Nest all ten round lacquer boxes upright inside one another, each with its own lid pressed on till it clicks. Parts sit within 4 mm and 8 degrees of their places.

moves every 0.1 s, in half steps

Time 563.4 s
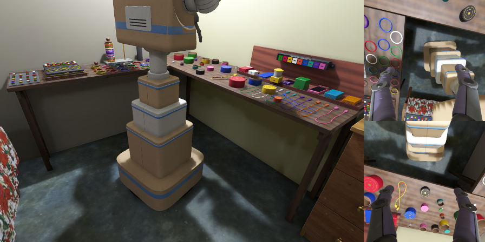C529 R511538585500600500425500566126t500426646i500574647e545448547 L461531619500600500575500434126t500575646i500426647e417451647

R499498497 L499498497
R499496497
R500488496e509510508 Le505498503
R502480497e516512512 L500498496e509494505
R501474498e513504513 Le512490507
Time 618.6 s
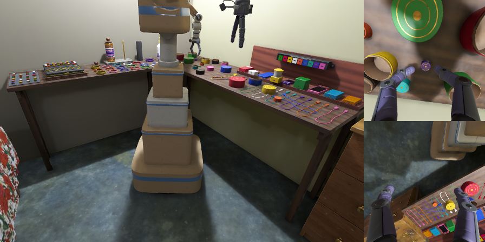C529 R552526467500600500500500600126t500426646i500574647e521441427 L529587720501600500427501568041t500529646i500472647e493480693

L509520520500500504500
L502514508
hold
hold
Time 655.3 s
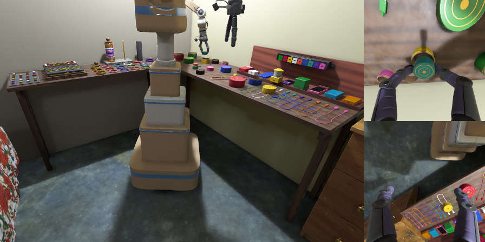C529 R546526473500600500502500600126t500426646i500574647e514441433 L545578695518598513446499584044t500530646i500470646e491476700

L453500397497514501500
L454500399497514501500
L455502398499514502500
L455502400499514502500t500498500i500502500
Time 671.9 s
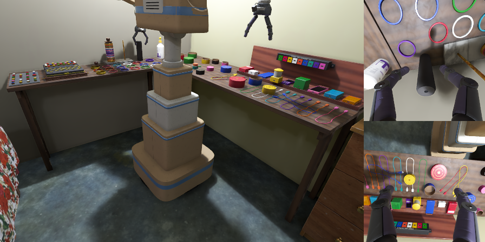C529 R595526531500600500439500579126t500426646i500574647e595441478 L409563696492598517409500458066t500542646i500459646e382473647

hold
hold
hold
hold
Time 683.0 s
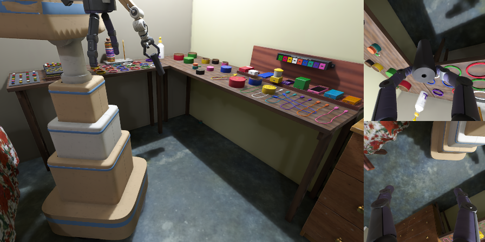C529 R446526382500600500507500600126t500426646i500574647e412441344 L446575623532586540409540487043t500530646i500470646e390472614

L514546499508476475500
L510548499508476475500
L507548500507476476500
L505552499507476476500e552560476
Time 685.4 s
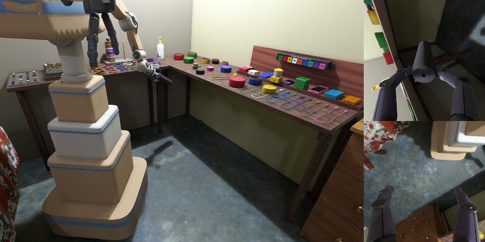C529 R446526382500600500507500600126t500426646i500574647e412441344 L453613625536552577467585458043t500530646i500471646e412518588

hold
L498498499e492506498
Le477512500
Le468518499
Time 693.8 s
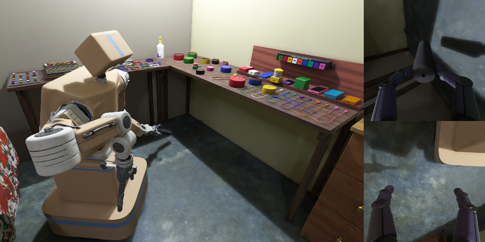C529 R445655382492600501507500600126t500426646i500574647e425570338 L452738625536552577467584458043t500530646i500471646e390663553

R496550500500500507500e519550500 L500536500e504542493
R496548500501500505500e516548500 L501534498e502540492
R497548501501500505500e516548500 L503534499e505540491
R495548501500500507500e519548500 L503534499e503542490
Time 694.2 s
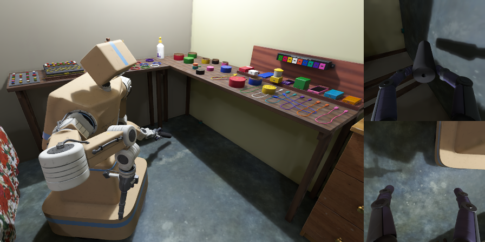C529 R445667382487599501507500600126t500426646i500574647e428581337 L452747625536552577467585458043t500530646i500471646e391671551

R495536501e514544499 L503524499e495540490
R497518501e505526499 L503510499501500498500e496526491
R500504500500500500500 L502500501e501510494
Le504500498
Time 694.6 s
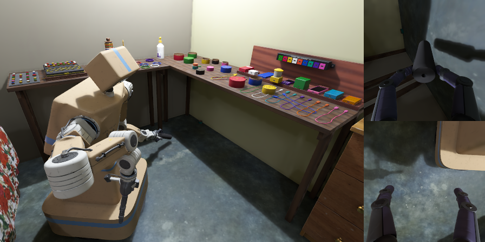C529 R444670382486599501507500600126t500426646i500574647e429587337 L453749625536552578467585458043t500530646i500471646e390677549

L500498500
hold
hold
L507498500
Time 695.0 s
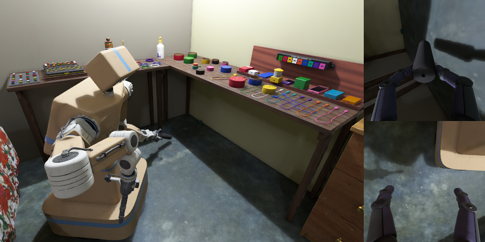C529 R444671382485599501507500600126t500426646i500574647e429587337 L453749625536552578467585458043t500530646i500471646e390677549

L516496500
L529494502
L538494502500498500500
L546492502500496500500
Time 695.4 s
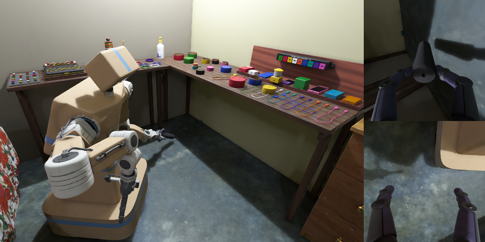C529 R444671382485599501507500600126t500426646i500574647e429587337 L461748625535552578468585458043t500530646i500471646e396678550

L546492502
L540492503501498498500
L529494502
L523494500
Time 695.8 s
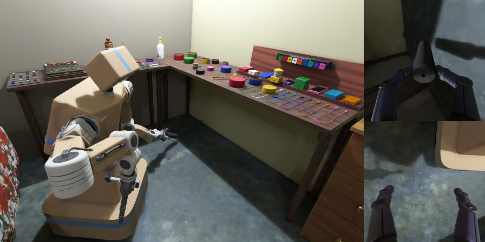C529 R444671382485599501507500600126t500426646i500574647e429587337 L469747626534552578468585458043t500530646i500471646e404679550

L513496501500498500500
L506496501
hold
L500498500
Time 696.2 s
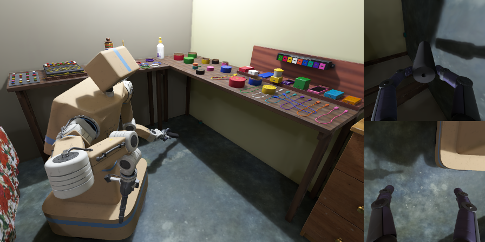C529 R444671382485599501507500600126t500426646i500574647e429587337 L470747626534552579469585457043t500530646i500471646e406679550

hold
hold
B502504500
B506511500
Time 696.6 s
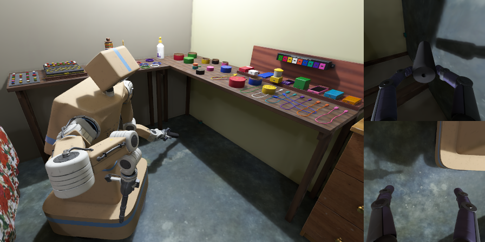C529 R445671383486599501507500600126t500426646i500574647e430587338 L471747627534552579469585458043t500530646i500471646e406679551

B510519499
B514527499
B518535499
B522541499
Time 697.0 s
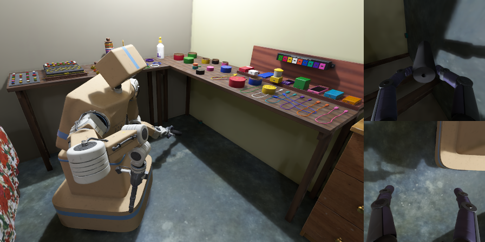C529 R452671396485599501507500600126t500426646i500574647e436587349 L479747639534552579468585458043t500530646i500471646e413679562

B525547499
B527552499
B529556499
B531559499
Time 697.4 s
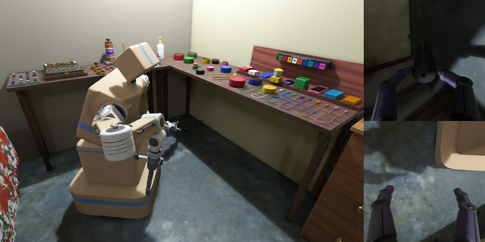C529 R466671418485599501507500600126t500426646i500574647e449587370 L494747662534552578468585458043t500530646i500471646e427679583

B531559498
B531560498
B532561499
B531559499
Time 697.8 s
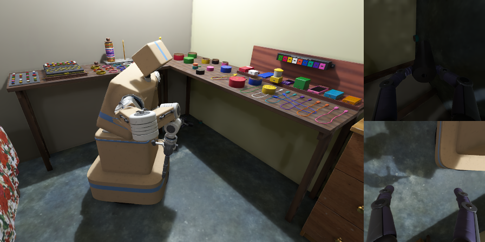C529 R481671443485599501508500600126t500426646i500574647e464587395 L510747686534552578468585458043t500530646i500471646e443679608

B530557499
B528553499
B525547499
B522541499
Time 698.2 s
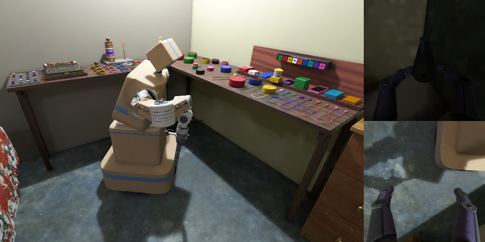C529 R495671464485599501508500600126t500426646i500574647e478587417 L524747708535552578468585458043t500530646i500471646e458679631

L498494499 B518535499
B514528499
B511521499
B507514499
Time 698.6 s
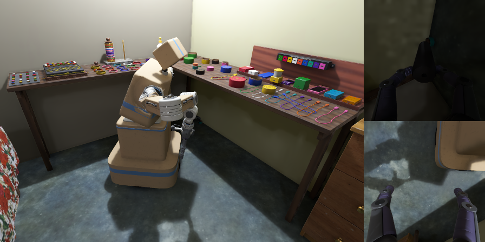C529 R501671475485599501508500600126t500426646i500574647e485587430 L532747718535552578468585458043t500530646i500471646e465679643

R498498499
hold
hold
hold
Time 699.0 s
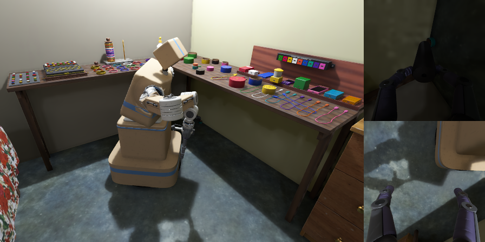C529 R501671475485599501508500600126t500426646i500574647e486587431 L532747719535552578468585458043t500530646i500471646e466679644

hold
hold
L504498505
L509500512
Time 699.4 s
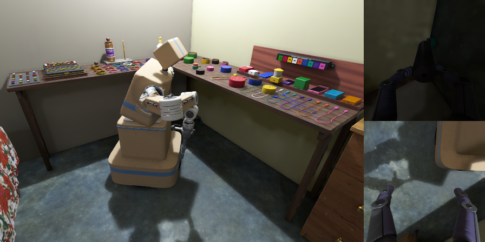C529 R501671475485599501508500600126t500426646i500574647e486587431 L532748719535552578468585458043t500530646i500471646e467679644

L513502517
L515504521
L515506521
L515510518
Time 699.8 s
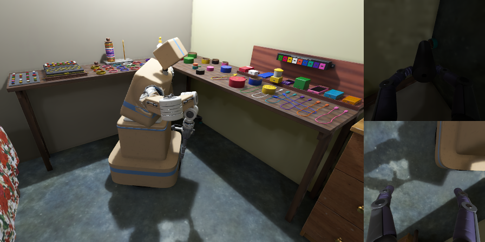C529 R501671475485599501508500600126t500426646i500574647e486587431 L536749724535552578468585458043t500530646i500471646e472678647

L510516511
L506518506
L501516503
L498512499
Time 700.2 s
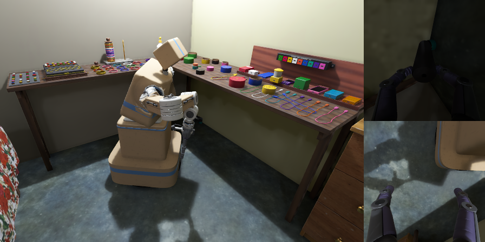C529 R501671475485599501508500600126t500426646i500574647e486587431 L537754725535552578468585458043t500530646i500471646e480677649

hold
L500498500
hold
hold
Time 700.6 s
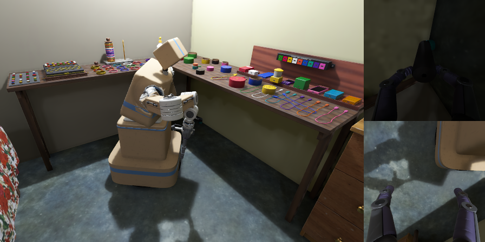C529 R501671475485599501508500600126t500426646i500574647e486587431 L537754725535552578468585458043t500530646i500471646e481676650

hold
hold
hold
L499496502
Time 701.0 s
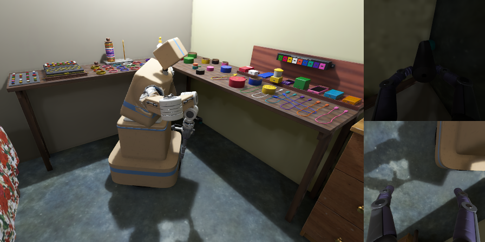C529 R501671475485599501508500600126t500426646i500574647e486587431 L537755725535552578468585458043t500530646i500471646e481676650

hold
hold
hold
L494496494
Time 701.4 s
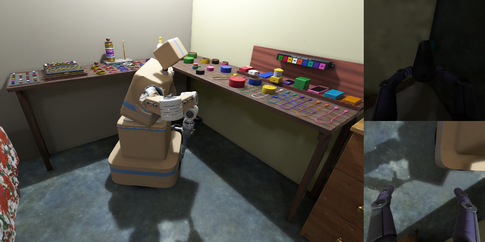C529 R501671475485599501508500600126t500426646i500574647e486587431 L537754725535552578468585458043t500530646i500471646e482676650

L488496486
L485496482
L484496481
L486496480
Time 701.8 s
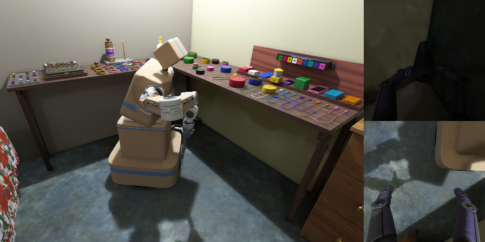C529 R501671475485599501508500600126t500426646i500574647e486587431 L534754721535552578468585458043t500530646i500471646e477678647

L485498479
L484496481
L484496481
L485496479
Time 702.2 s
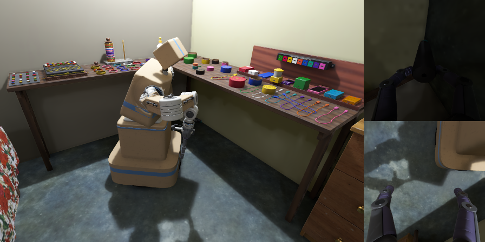C529 R501671475485599501508500600126t500426646i500574647e486587431 L530754717535552578468585458043t500530646i500471646e472679644

L486496480
L485498482
L489498487
hold
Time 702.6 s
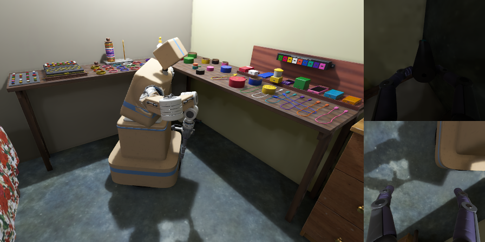C529 R501671475485599501508500600126t500426646i500574647e486587431 L528755714535552578468585458043t500530646i500471646e468679641

L497496498
hold
hold
L502490508498500499500
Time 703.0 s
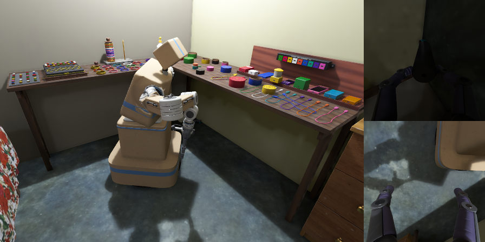C529 R501671475485599501508500600126t500426646i500574647e486587431 L528754714535552578468585458043t500530646i500471646e467679641

L503482518497498498500
L501474529496500500500
L500468538493502503500
L501472545495502504500
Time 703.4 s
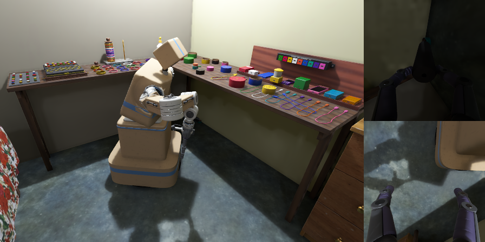C529 R501671475485599501508500600126t500426646i500574647e486587431 L528749721535556575467582454043t500530646i500471646e464679645

L499482548496502502500
L499488548496502502500
L498490550496500502500
L496490549495500504500
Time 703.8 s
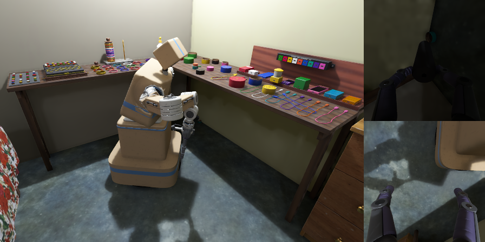C529 R501671475485599501508500600126t500426646i500574647e486587431 L528747731533559574464580452043t500530646i500471646e464677652

L496492549495502504500
L495500546496502502500
L498508541497500501500
L499518525497500501500
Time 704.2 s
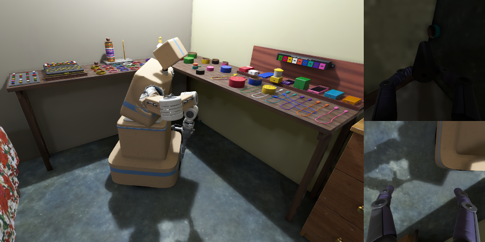C529 R501671475485599501508500600126t500426646i500574647e486587431 L527749741533562572462578450043t500530646i500470646e467675660

L500526512
L501522503
L500514500i500531488
hold
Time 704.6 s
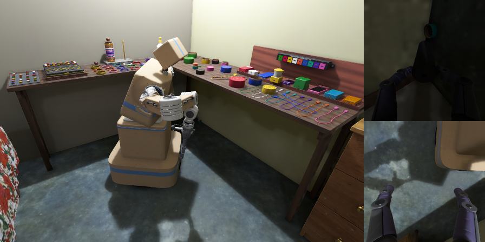C529 R501671475485599501508500600126t500426646i500574647e486587431 L527754742533562571462578450043t500530646i500471646e473674662

hold
hold
L503500499500504500500
L506500501502506501500
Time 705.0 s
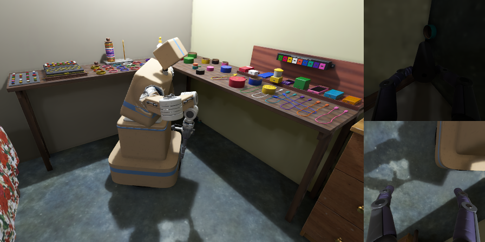C529 R501671475485599501508500600126t500426646i500574647e486587431 L528755742534562571461578450043t500530646i500471646e474674662

L509500501502506501500
L509500496500508500500
L507498488
L504496479
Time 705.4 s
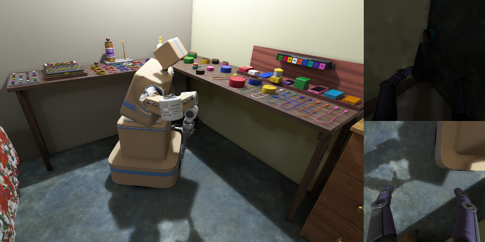C529 R501671475485599501508500600126t500426646i500574647e486587431 L530755740536562569459577452043t500530646i500471646e474673663

L501496475
L501496475
L501496475
L500496477
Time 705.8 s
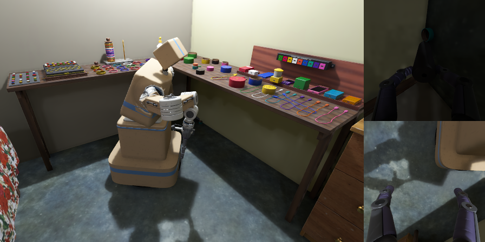C529 R501671475485599501508500600126t500426646i500574647e486587431 L530755735536562569459577452043t500530646i500471646e471675659

L501498475
L503496476503500499500
L503496476
L502496478
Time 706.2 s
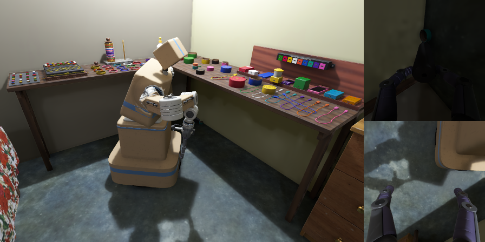C529 R501671475485599501508500600126t500426646i500574647e486587431 L531755729536562570459578453043t500530646i500471646e470676655

L503496480
L499498486
L500496493
hold
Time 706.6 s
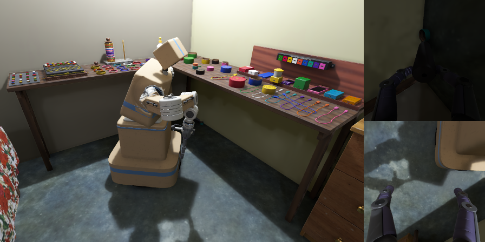C529 R501671475485599501508500600126t500426646i500574647e486587431 L531755727536562570459578453043t500530646i500471646e469677653

hold
hold
hold
L496498507499502497500
L492498514499504495500
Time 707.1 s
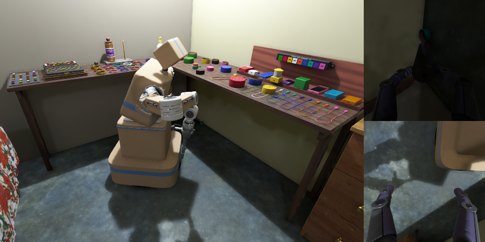C529 R501671475485599501508500600126t500426646i500574647e486587431 L531755727537562569459578453043t500530646i500471646e468677654

L489498522501506494500
L489500526505510496500
L494502525505510496500
L504500521502510497500
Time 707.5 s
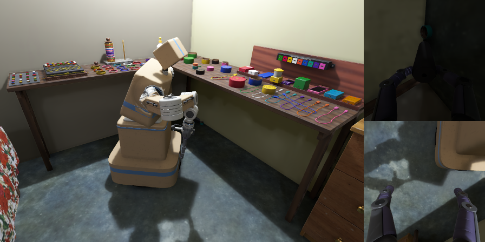C529 R501671475485599501508500600126t500426646i500574647e486587431 L529756733543559568459580457043t500530646i500471646e468676658

L509500520502508497500
L511498516502508497500
L510498506
L511498493501504498500
